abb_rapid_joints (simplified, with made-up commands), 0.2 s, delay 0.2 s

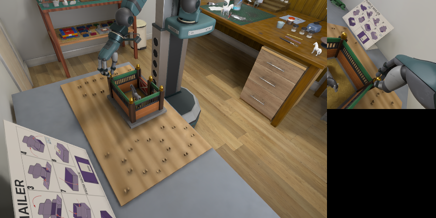R joints 70 41 87 10 1, 308 -639 162, 5 -8 -100, 32 -94 9, 9, tips 16 34 124, 24 59 125, 6 58 126. Torso joints 608. Base. Camera 1011 -861 653, -56 43 -70, 56 83 6
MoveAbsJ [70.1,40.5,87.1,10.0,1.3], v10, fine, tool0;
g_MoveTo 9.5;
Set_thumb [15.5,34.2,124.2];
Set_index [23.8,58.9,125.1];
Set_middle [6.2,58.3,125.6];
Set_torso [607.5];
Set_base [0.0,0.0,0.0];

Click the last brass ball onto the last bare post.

MoveAbsJ [70.1,40.8,87.3,9.5,1.3], v10, fine, tool0;
g_MoveTo 0.0;
Set_thumb [15.6,41.4,122.1];
Set_index [23.0,54.0,124.3];
Set_middle [6.0,53.4,123.6];
